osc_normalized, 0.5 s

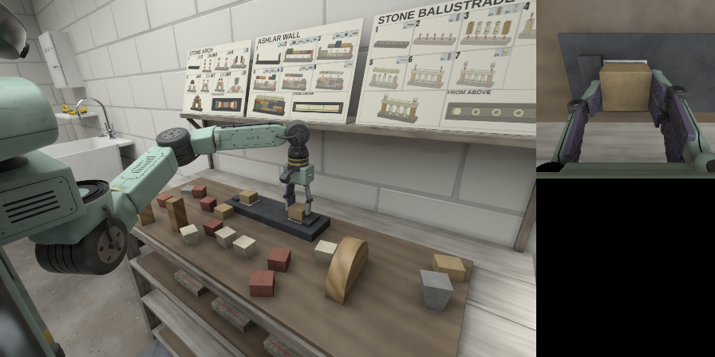R 774 -123 87, -1 0 -100, 1 100 0, 54. Base. Camera 136 -551 498, 70 61 -37, 63 -77 -7

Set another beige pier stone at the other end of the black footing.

[0.002, -0.004, -0.041, 0.000, 0.000, 0.000, -0.13, 0.000, 0.000, 0.000]
